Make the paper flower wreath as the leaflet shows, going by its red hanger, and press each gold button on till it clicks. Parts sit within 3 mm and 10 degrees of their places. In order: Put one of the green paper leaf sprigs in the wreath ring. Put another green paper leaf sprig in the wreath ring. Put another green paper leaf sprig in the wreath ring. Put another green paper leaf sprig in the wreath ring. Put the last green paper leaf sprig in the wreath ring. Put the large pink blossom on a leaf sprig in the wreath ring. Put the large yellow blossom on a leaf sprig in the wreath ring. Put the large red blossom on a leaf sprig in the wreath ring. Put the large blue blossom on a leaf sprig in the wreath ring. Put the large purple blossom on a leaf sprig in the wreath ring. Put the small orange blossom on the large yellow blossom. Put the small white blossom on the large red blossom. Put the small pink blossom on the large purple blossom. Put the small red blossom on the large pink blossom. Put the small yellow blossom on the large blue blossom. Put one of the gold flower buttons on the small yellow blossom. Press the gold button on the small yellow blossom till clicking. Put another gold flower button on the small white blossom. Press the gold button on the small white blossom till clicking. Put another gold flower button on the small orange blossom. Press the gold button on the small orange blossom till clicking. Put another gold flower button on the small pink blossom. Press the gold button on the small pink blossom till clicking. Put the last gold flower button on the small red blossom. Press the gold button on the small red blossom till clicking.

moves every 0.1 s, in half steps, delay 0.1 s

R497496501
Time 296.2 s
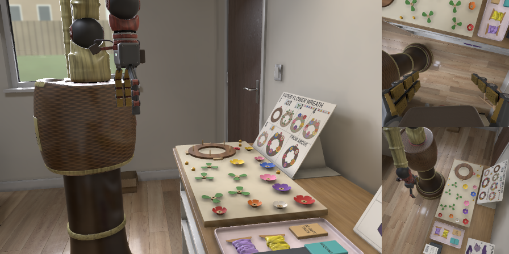C513 R458537464500600500540501408132e425389524

B499498500
B497493500
R497498501 B495486500
B492479500
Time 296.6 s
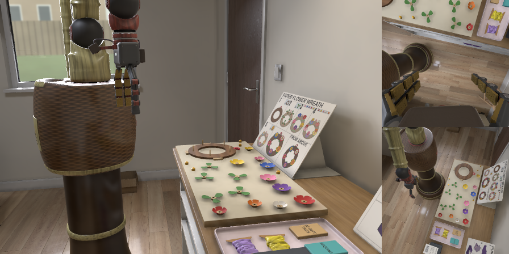C513 R458537462499600500540500408132e425389522

B489473500
B487468500
B486464500
B485462500
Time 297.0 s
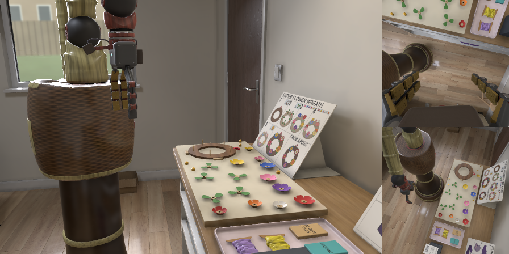C513 R458537448499600501540501408132e426389510

B485461500
B485461500
B485463499
B486466499
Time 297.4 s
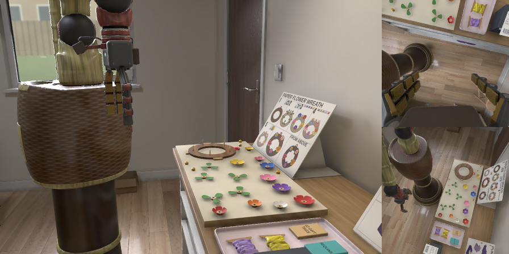C513 R459537431499600500540501408132e426389493

B488470500
B491476500
B493483500
B496490500
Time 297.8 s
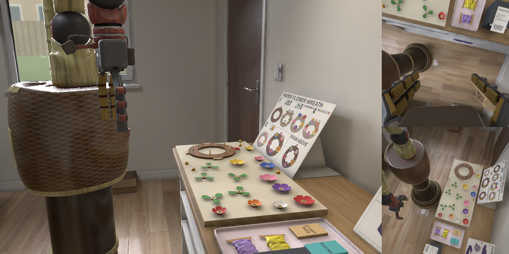C513 R459537417500600501540501408132e426388479

hold
hold
hold
hold
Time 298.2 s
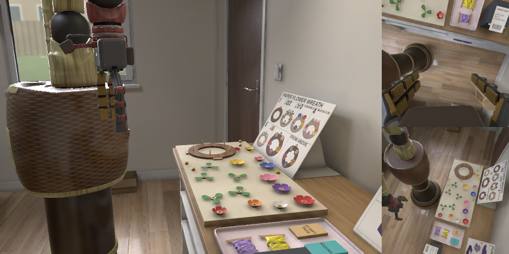C513 R459537417500600500540501408132e426388477

hold
hold
hold
hold
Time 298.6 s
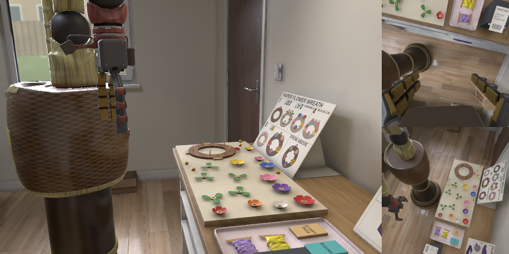C513 R459537416499600501540501408132e427389476

R498496503500500500460
R504502508500498500460
R515508517498492499460
R532520534498486499500
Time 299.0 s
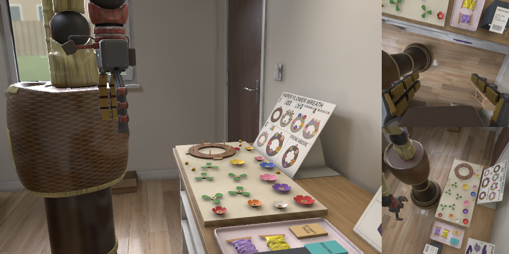C513 R460538417499600501541501409132e427389476

R550530551499480497500
R560540564501474498460
R566544570500470500460
R569544572500470500460
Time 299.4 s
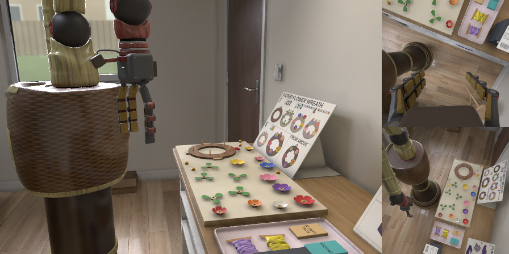C513 R471546428500600500556500417105e434391478

R569544572501470498460
R568544574501470498500
R567544571499470497500
R567546571501470498500
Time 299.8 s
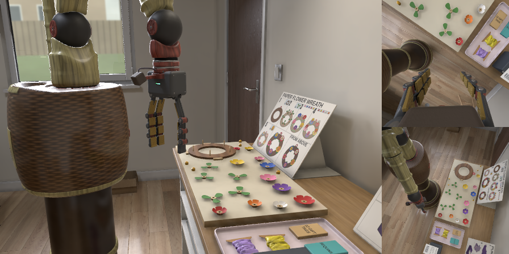C513 R487556444499600500573501432079e446396481

R567546571501470498500
R566548570502470497500
R564552566502470497500
R557560559499472497500
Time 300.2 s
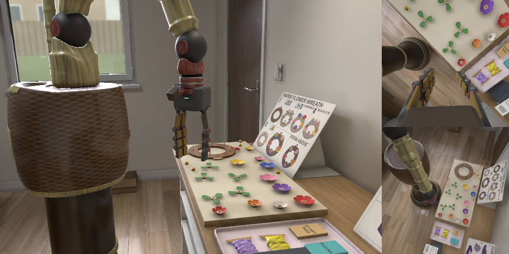C513 R502567459499600500586501449060e459404485

R548570553499472497500
R536576540501472498500
R525580527501474498500
R513572516501482498500
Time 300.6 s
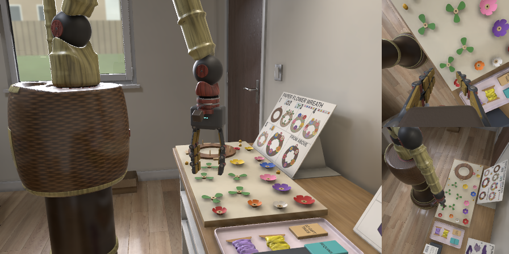C513 R512583469499600500595501468060e472416489

R504554508499490497500
R499530502499496497500
hold
R497498501
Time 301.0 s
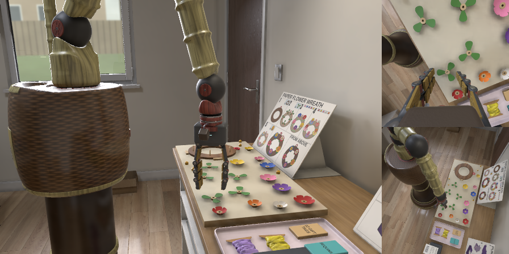C513 R513594470499600500597501475060e479426488

hold
hold
hold
R496502499
R492510497
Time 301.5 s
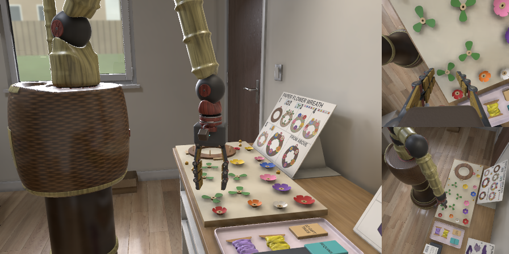C513 R513594470500600500597500475060e479427487

R491520499
R491528499
R493526500
R497520501500500500487
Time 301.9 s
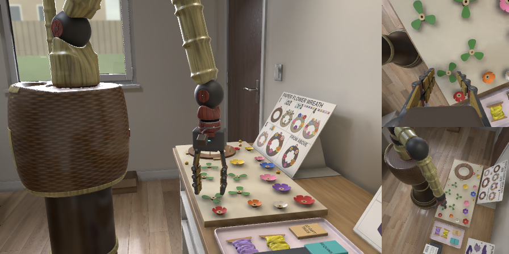C513 R512598470500600500597500475060e480431486

R496510502
hold
hold
hold
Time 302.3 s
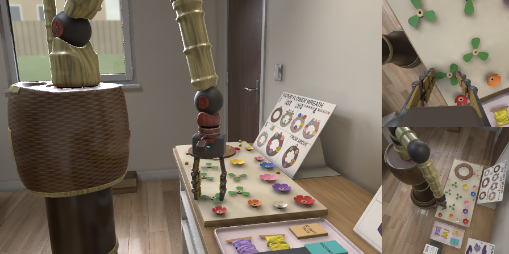C513 R512602470499600500597501475060e481433485

hold
hold
hold
R499494502
R499482502
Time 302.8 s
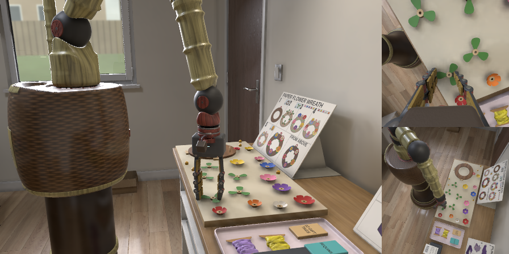C513 R512601470500600500597500475048e481433485

R499466502
R498444503
R500434517500504500500
R509442550500506500500
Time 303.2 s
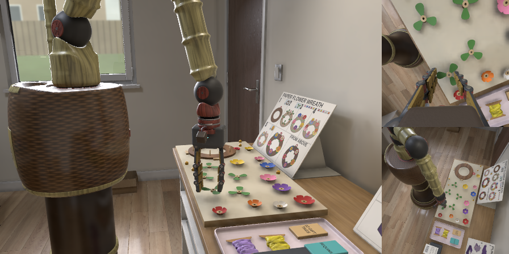C513 R512593470500600500597500475048e479428487

R517462580500506500500
R520482597500504500500
R521494602500506500500
R520498604503506499500
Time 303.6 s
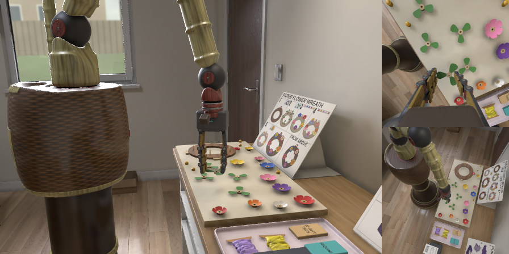C513 R516587488500600499596500470048e479420498

R523498604503506499500
R521496602501506498500
R522496605501506498500
R522496605503506499500
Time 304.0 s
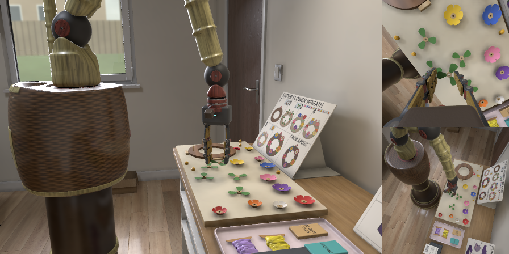C513 R521587510500600499594500466048e482420514

R523498604503506499500
R523498604503506499500
R522498605503506499500
R522496605501506498500
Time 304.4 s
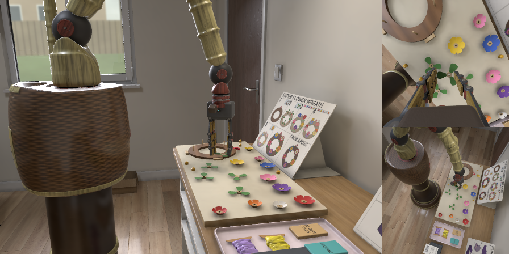C513 R526587532500600500592500462048e484421529

R522496605501506498500
R523496604503504499500
R523496604503506499500
R523496604502506501500
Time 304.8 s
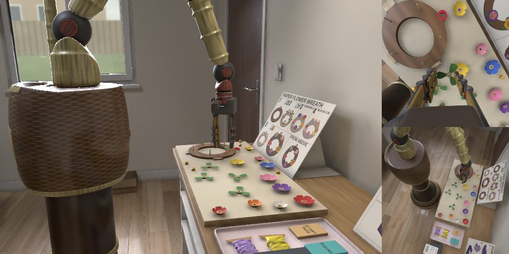C513 R531587555500600500591500458048e485423544

R521498600502506501500
R521500590
R515506574501502498500
R511512547
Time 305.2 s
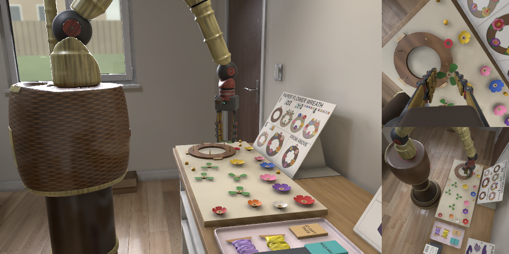C513 R536587575500600499589500455048e485427557

R504516522503502499500
R501510506
hold
hold
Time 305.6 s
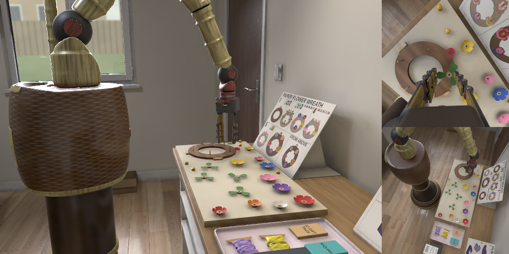C513 R537590581500600500589500454048e486431561

hold
hold
R498498496
R500498490500498500500
R499500487
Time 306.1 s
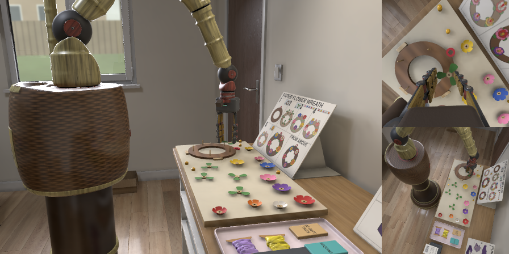C513 R537590580500600500589500454048e486430561

R500504490
R499506494500498500500
R498504499
hold
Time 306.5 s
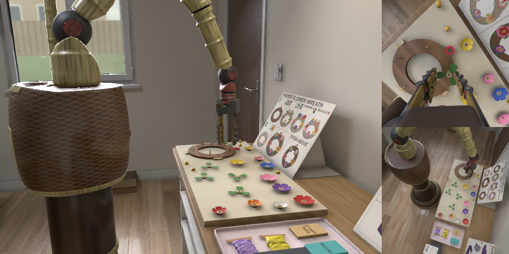C513 R537591579500600500589500454048e487431560

hold
hold
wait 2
R498498499
R498500499
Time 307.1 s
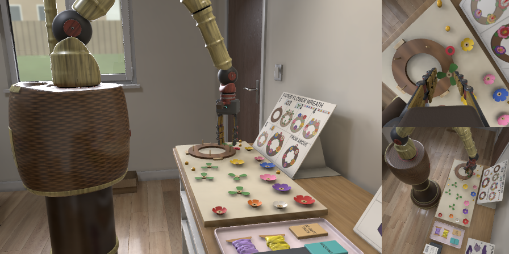C513 R537592579500600500589500455048e487432560

R497502498
R497506498
R498510499
R498514499
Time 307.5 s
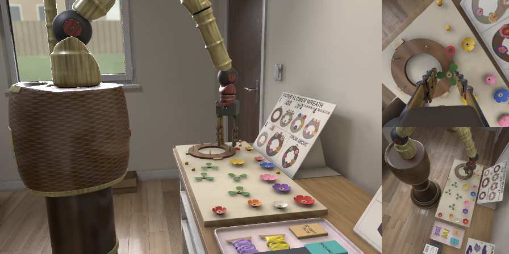C513 R537593579500600500589500455048e487433560

R498514499
R499514497
R499516497
R497514498500502500512
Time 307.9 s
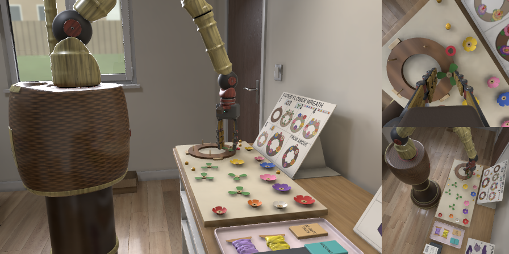C513 R537597579500600500589500455048e489436561

hold
R498498499501500498500
hold
hold
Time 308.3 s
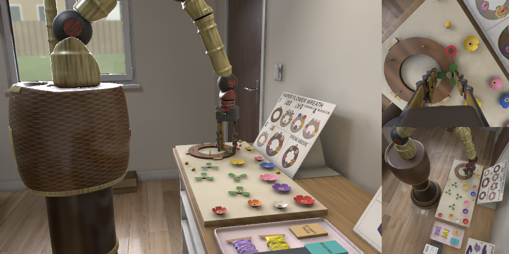C513 R537599579500600500589500455048e489437561

hold
hold
hold
hold
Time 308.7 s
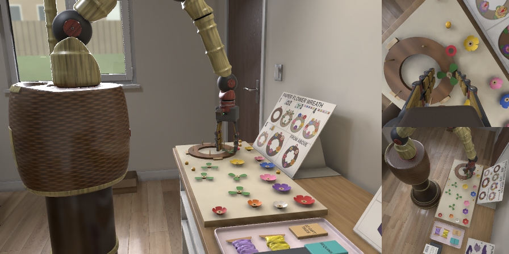C513 R537599579500600500589500455060e489437561

hold
R499492497
R499478497
R500462493500502500500
R498448474500506500500
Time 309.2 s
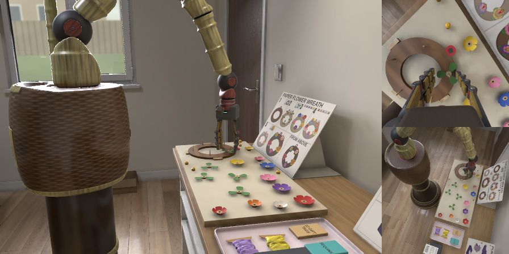C513 R537596579500600500589500454060e489436561

R496450446500510500500
R496468414500512500500
R496490393499512502500
R498498384499512502500
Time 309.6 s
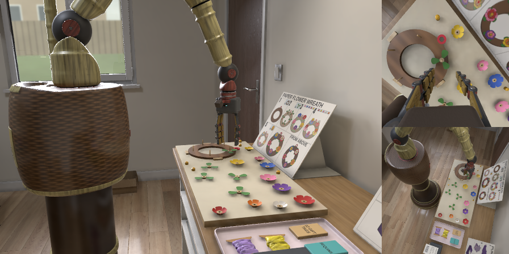C513 R537588565501600500585500448060e487428553

R499500385500514500500
R497498386500514500500
R495496385500512500500
R497496386498512499500
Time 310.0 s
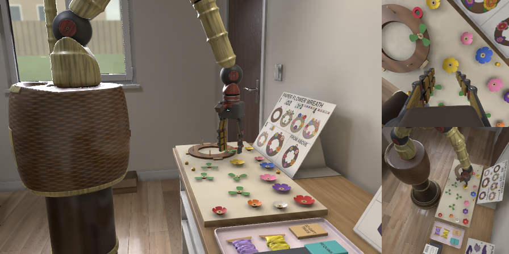C513 R537589541500600501580501440060e488426537

R496500390497514501500
R496510397497512501500
R497520413497510501500
R498532447498508499500
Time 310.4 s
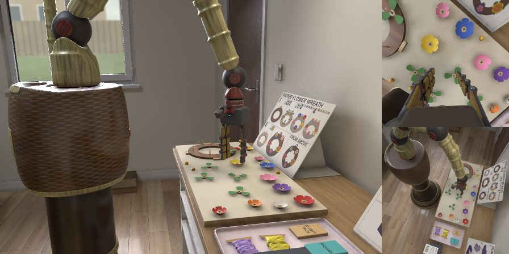C513 R536590520500600501575501434060e489427522

R499532477498504499500
R498520496
hold
R496496502
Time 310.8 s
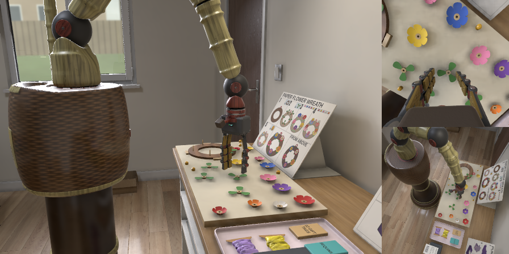C513 R537596512500600501572500431060e491432517

hold
hold
hold
R497500501
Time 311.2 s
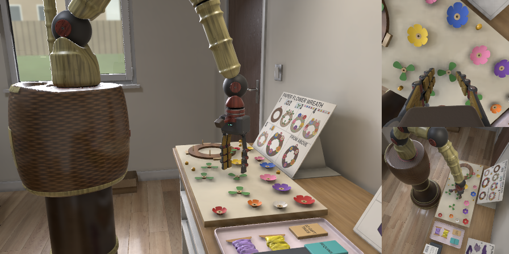C513 R536596512500600500572500431060e491432517

R496504502
R494508501
R494514501
R494516501
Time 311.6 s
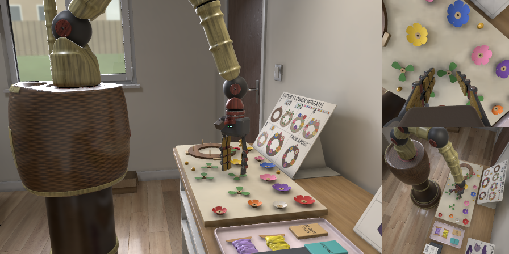C513 R536598512500600500572500431060e491433517

R496514502
R497508501500500500487
R497502501
hold
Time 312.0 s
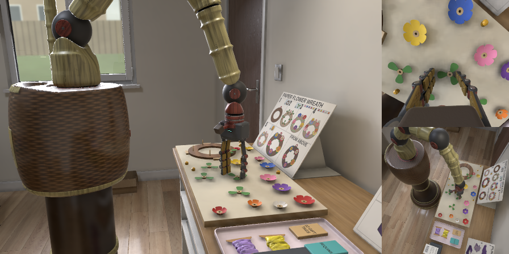C513 R536602512500600500572501431060e493436517

hold
hold
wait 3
R497494501
R497482501
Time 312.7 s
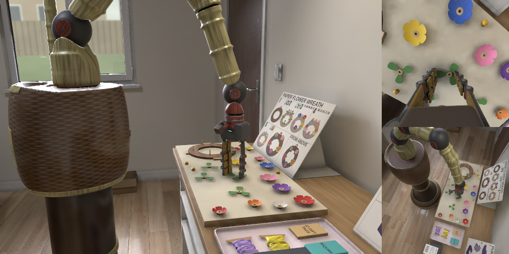C513 R536601512500600500572500431048e493436517

R496464502
R494442508
R486434524
R471450555500502500500
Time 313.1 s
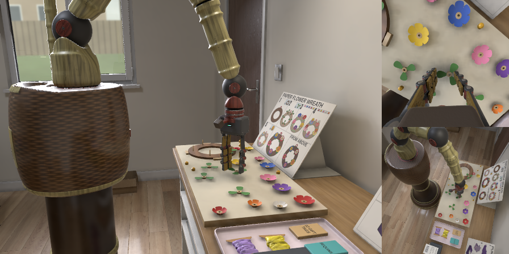C513 R535595513500600500572500431048e490431517

R455472583500504500500
R448488596
R449496598500502500500
R447500597
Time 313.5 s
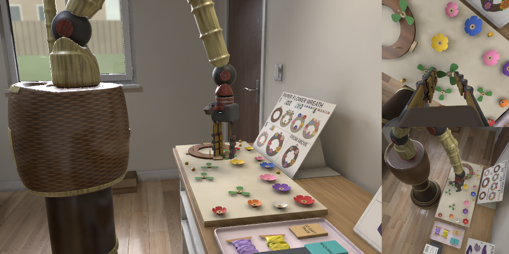C513 R528588528501600500571499430048e485422528

R448498596502504501500
R448496596
R447496597502502501500
R449498598502502501500
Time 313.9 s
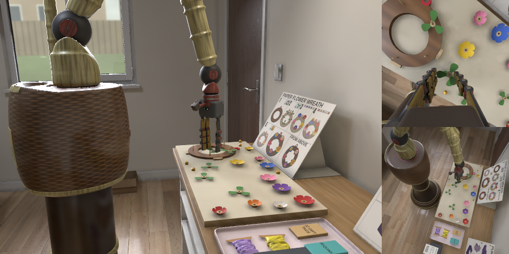C513 R517588549500600499570499428048e481420543

R447498597502504501500
R447498597
R449498594503502499500
R453502585
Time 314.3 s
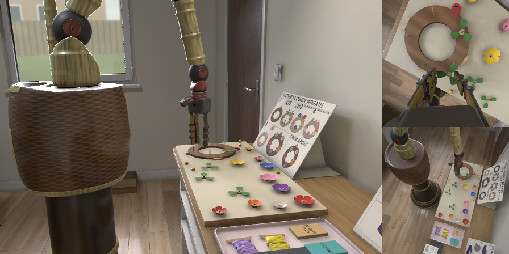C513 R506588570500600499568499427048e475419558

R461506570502502501500
R475514546
R488516521
R497510505
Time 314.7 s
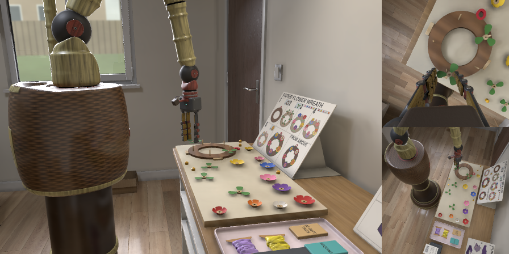C513 R498589585501600499567499426048e470420570

R500502500
hold
hold
hold
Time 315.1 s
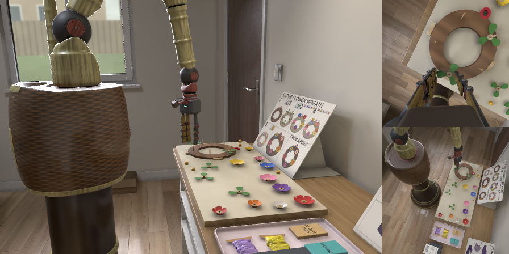C513 R497592586500600500567500426048e471422570

hold
R499498494
R499500494
hold
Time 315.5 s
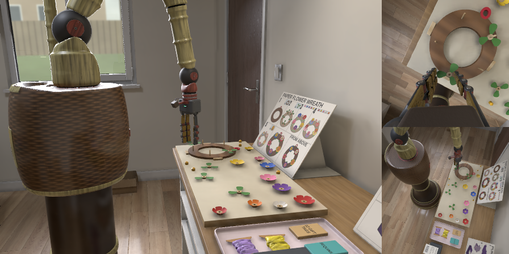C513 R497592586500600500567500426048e471422570

R499500497
R499502497
R499506497
R499510497
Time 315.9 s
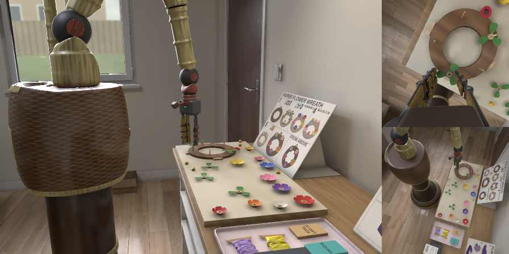C513 R497593586500600500567500426048e471423570

R497514498
R497516498
R499516497
R499516497
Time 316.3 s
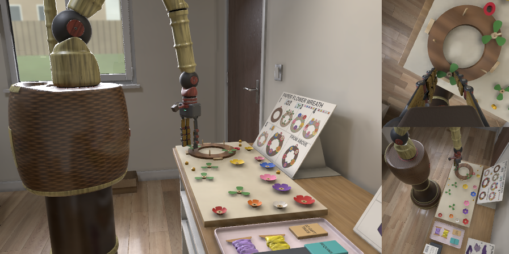C513 R497596586500600500567500426048e473426571

R499514497500500500512
hold
hold
hold
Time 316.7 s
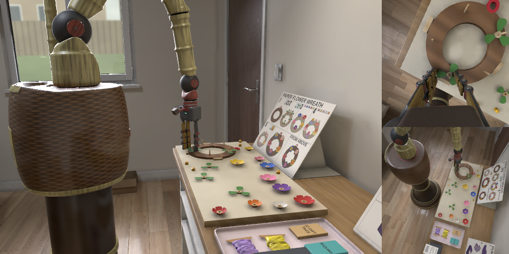C513 R498599586500600500567500426048e474429572

R497498498
hold
hold
hold
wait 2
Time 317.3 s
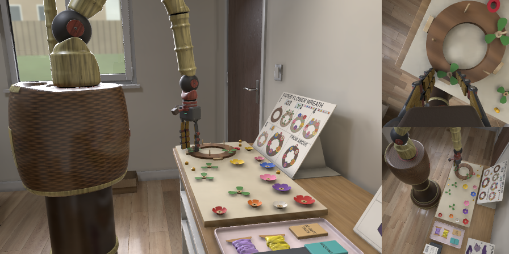C513 R497599586500600500567500426060e474429572

R499492497
R499480497
R500464493501502498500
R502448480501512498500
R506446456502522501500
